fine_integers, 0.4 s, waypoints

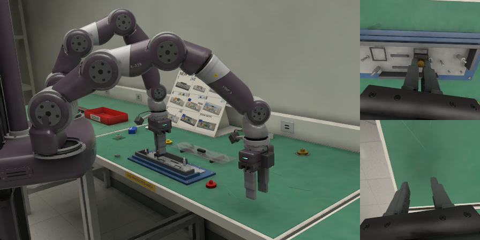R 561 -277 67, 0 1 -100, 86 50 0, 44. L 390 212 58, -1 0 -100, -27 96 0, 12. Base. Camera 150 -1208 527, 21 95 -24, 97 -24 -6
56147,-27725,6722,-15630,-27218,-85,4400,38986,21212,5772,4278,-31034,-15,1211,0,0,0

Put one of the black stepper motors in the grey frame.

56153,-27719,6720,-15633,-27222,-70,4400,39125,21260,3911,4757,-30271,-572,131,-1,1,0
